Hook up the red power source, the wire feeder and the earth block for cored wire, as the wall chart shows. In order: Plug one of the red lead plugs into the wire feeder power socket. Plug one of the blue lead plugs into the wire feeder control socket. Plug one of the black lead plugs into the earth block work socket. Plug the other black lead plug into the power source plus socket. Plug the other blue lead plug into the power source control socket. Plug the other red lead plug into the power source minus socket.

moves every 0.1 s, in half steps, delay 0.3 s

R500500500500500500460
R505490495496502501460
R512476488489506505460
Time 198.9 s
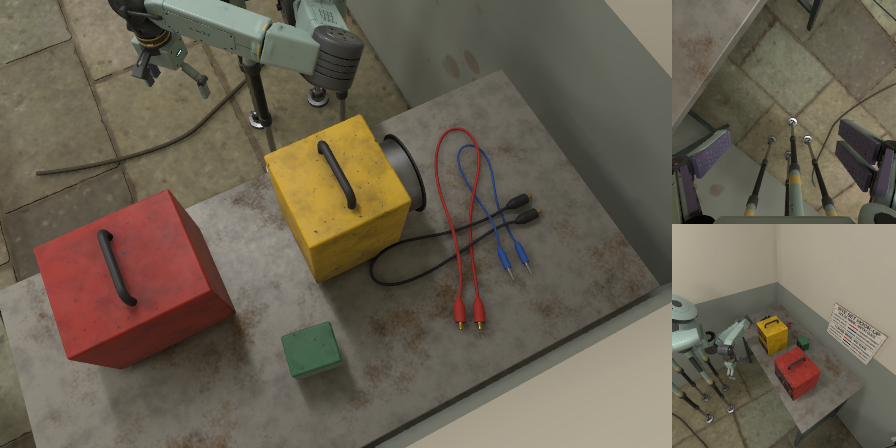C570 R417734412503600493407506537120e502692397

R519458478483508508460
R526442469476510511460
R530432460472512512460
R535424452472514514460e550504517
R538426445476514513460e549516511
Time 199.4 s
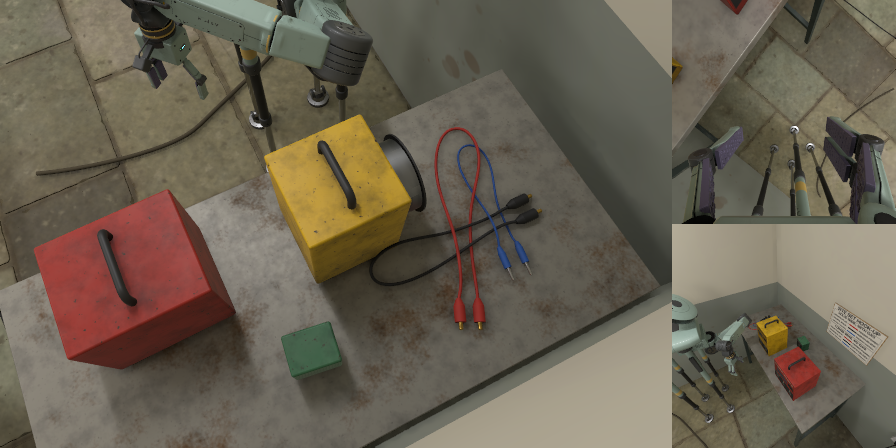C570 R420728409499599484409505540093e505691399

R540428433480512513465e549522509
R539434427484508512500e541522508
R539436421488508511500
R540440419491508509500
R542446417493506507500e534502519
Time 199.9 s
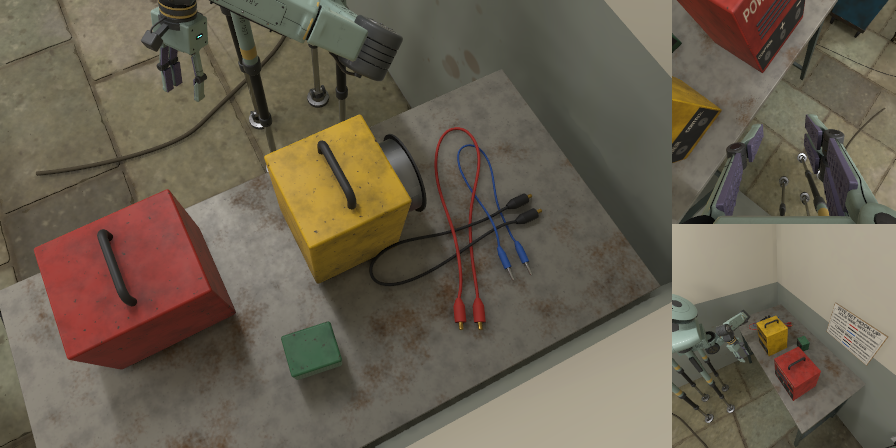C570 R430708395483592464413504550048e518692403

R540448417495504507500e531490525
R540446415495504507500
R538448416495504507500
R538448414497504510500
R538450418497504508500
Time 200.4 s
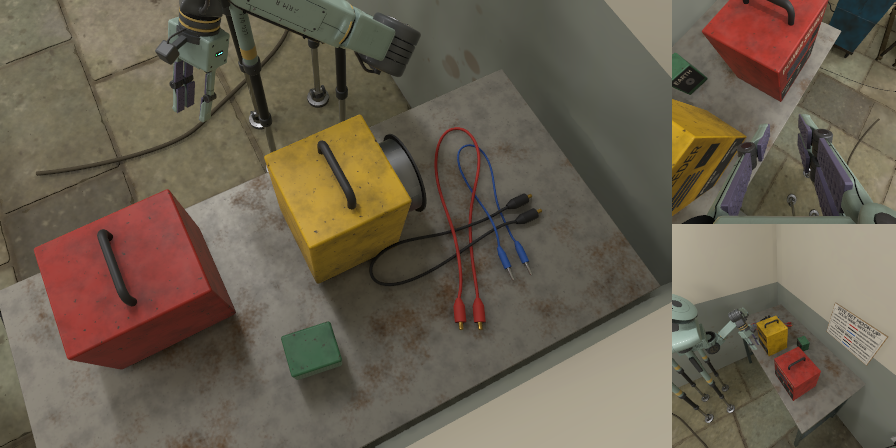C570 R441693373474588460416500555035e527695407

R533456426497502508500
R525464439497502506500
R519472452495502503500e485496494
R512482469
R506492489498500502500
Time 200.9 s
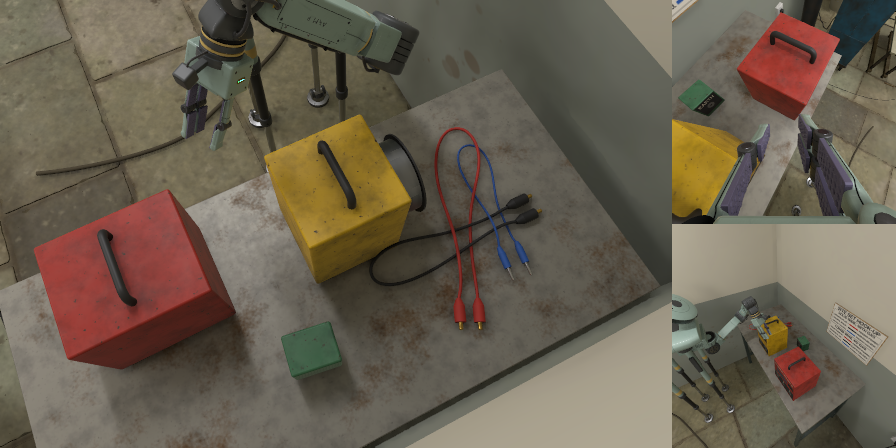C570 R451680352466585459418495558035e526694407

R500498498
hold
hold
hold
B500500501
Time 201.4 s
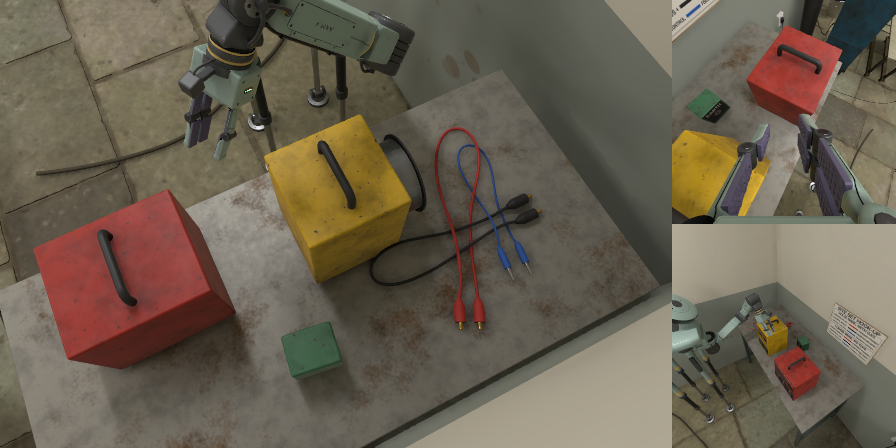C570 R453677347464584458419495559035e524693406

B503498509
B508495522
B514493537
B519490549
B523488560
B525487566
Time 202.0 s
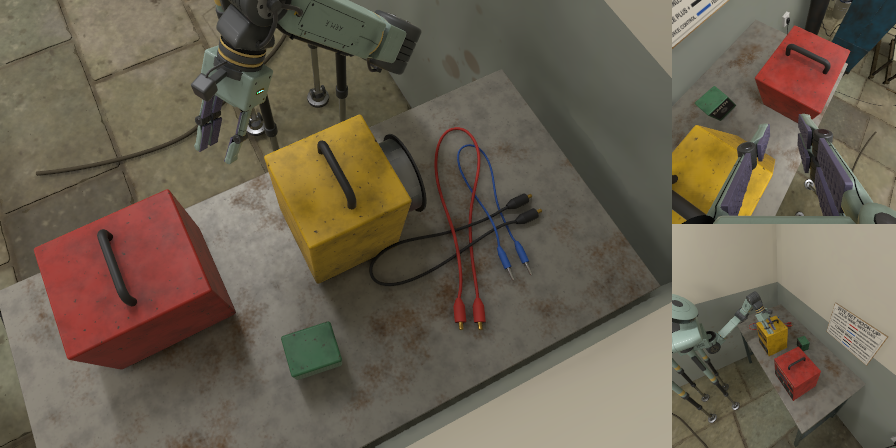C570 R460677344466584457417495555035e527693406

B527487571
B528487572
B527487568
B524488563
B520490554
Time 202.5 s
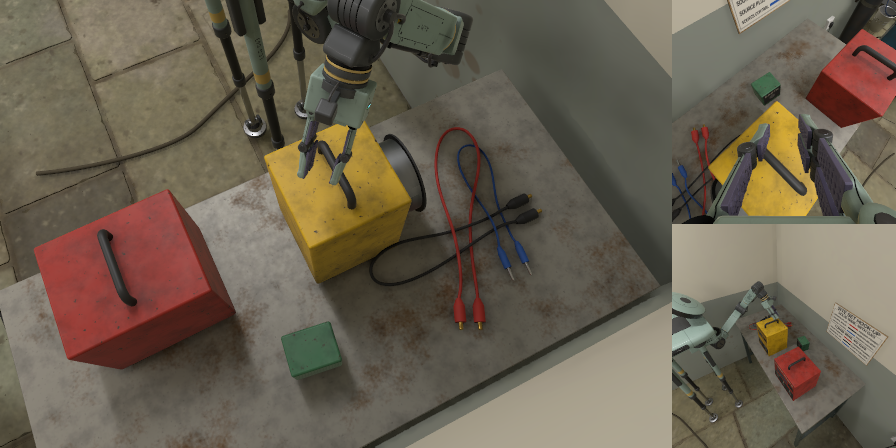C570 R503677334477584450406495534035e552693410

B515492541
B511494529
B506497515
hold
hold
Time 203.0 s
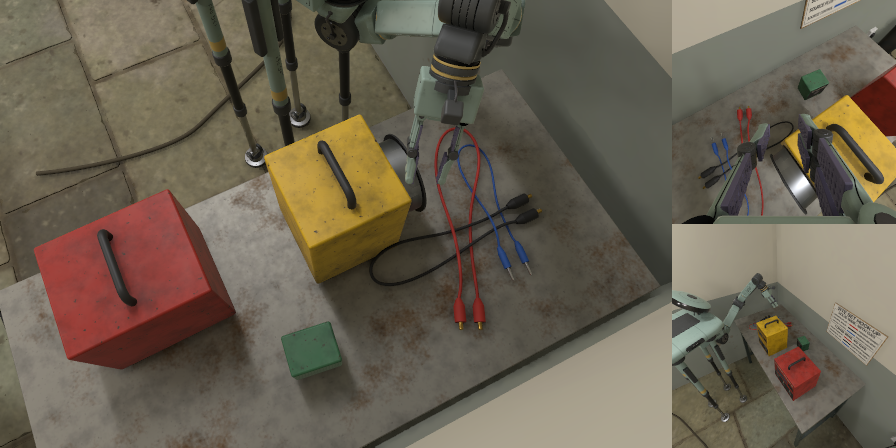C570 R540677334487583446401494515035e575693419

hold
hold
hold
hold
R505520491500502498500
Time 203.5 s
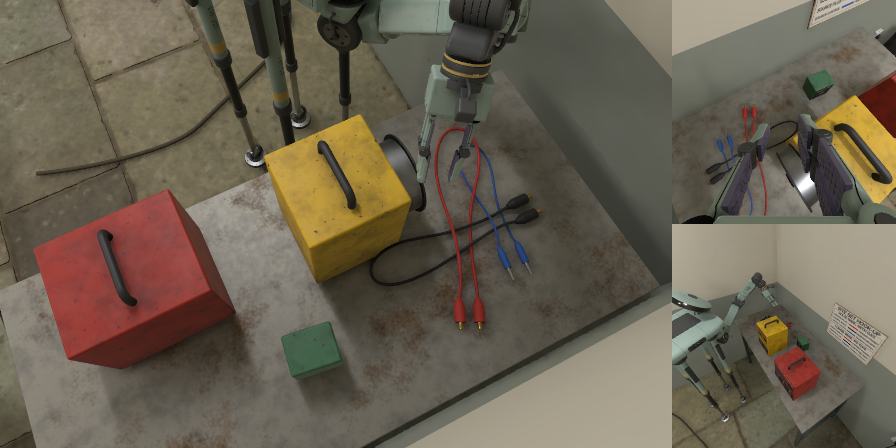C570 R542677334488584446401495513035e577693421

R513542478501506496500
R521564465501508496500
R524578459501510494500
R527588453501510494500
R529594452499512496500
R529594454498512500500e520566489
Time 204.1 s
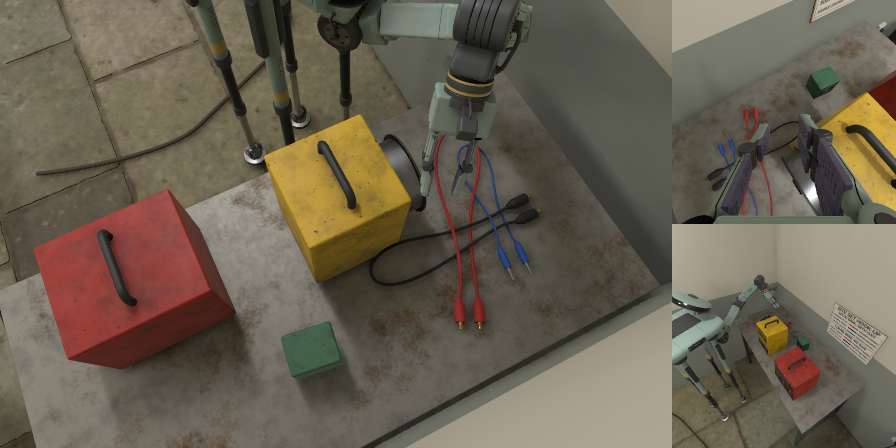C570 R544682331489584447401497516035e579698420

R530594456498510500500e516570486
R528596456498506500500
R528598456
R526596459500496500500
R525600463500488500500
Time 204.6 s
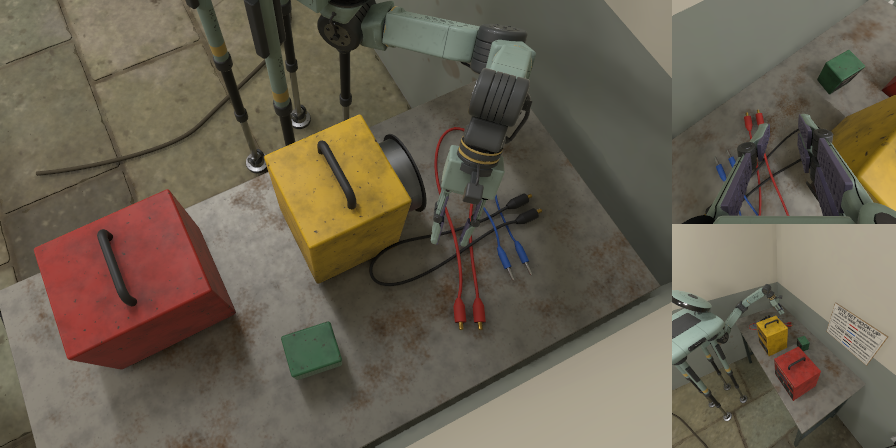C570 R553709318485584448404500527035e584714416

R521602467502476498500
R518594474504470499500
R515582480504472499500e499536494
R512564484502476500500
R508548487502482500500
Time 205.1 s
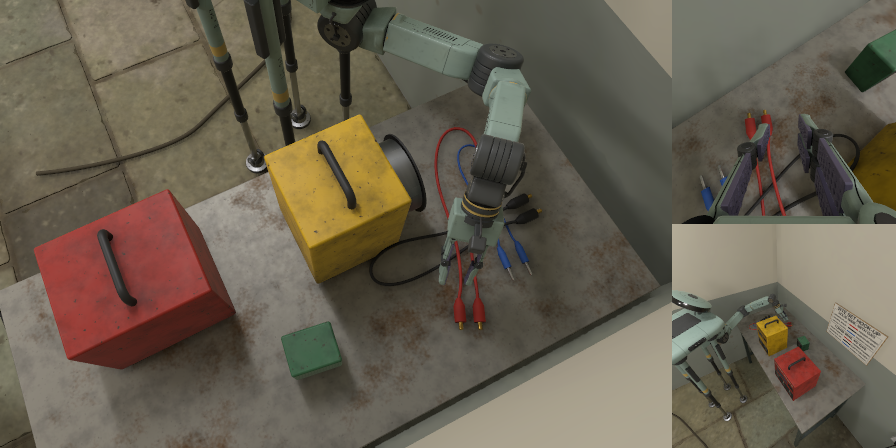C570 R559736307490584447402500519035e586728415

R505530493500488500500
R502516498500494500500
hold
hold
hold
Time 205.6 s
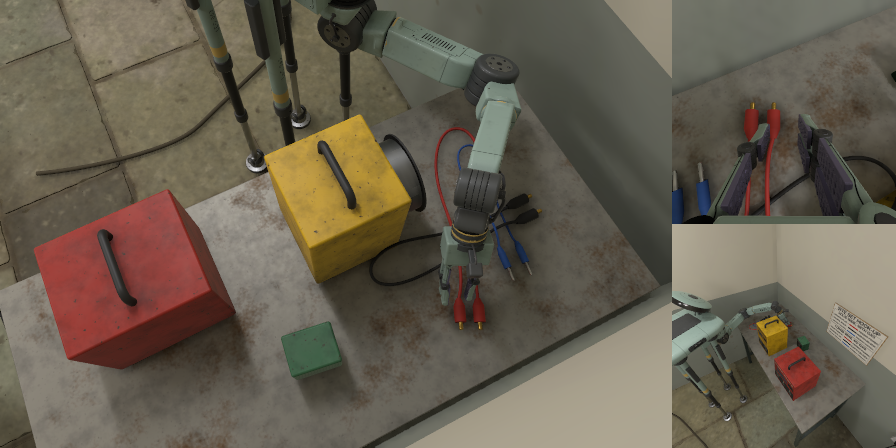C570 R562752303500586448400500500035e586735414

R512510486
R522518473500502498500
R520520474
R512514484
R507518493
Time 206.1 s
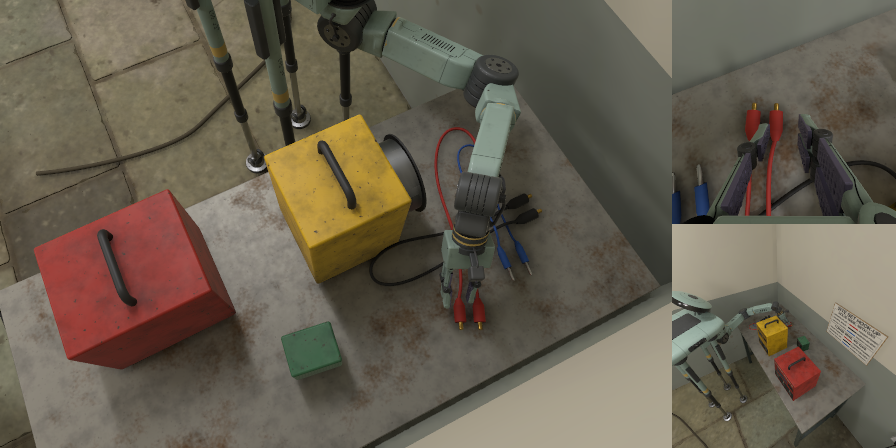C570 R564754301500586449400500499035e586735414

R502528498
R502538500
R500538500
R500530500
R500516500
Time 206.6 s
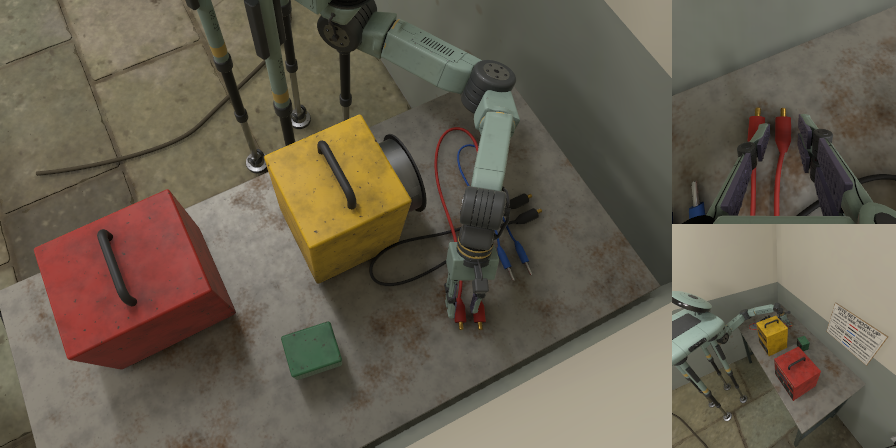C570 R566760298501586449400501500035e585737412

R502508500
hold
R500504500
hold
R500504500500500500464
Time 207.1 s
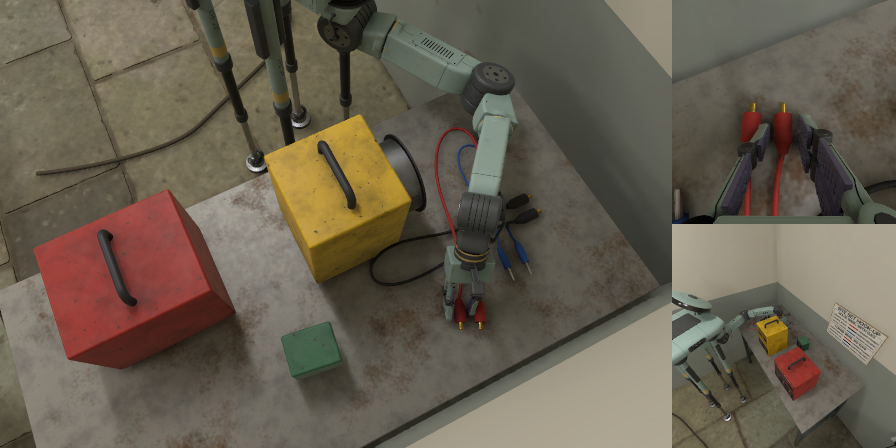C570 R566765298501586448400500500036e586741413

hold
hold
hold
hold
hold
hold
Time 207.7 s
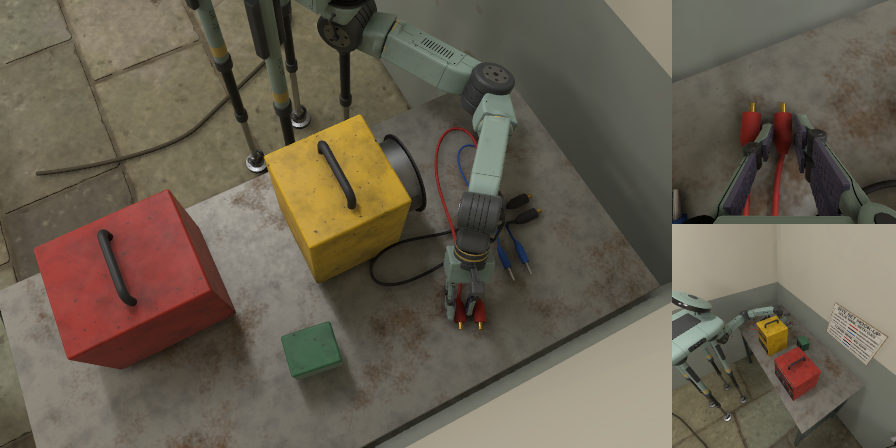C570 R566765298500586448400500500023e586741413

hold
R502500500
R502482500
R502456500
R502428502500498500500
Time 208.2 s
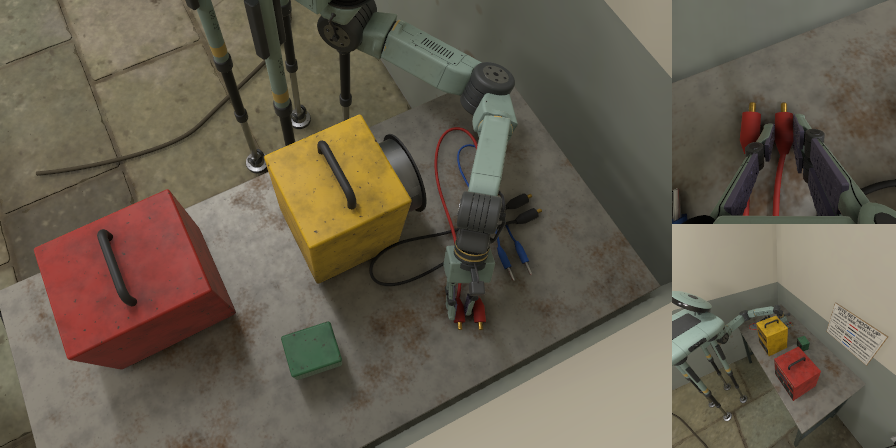C570 R566765298500586448400500500022e586741413

R505412507500496502500
R518406519500486502500
R528404532501476504500
R537412541501470504500e506454517
R540422546499466504500
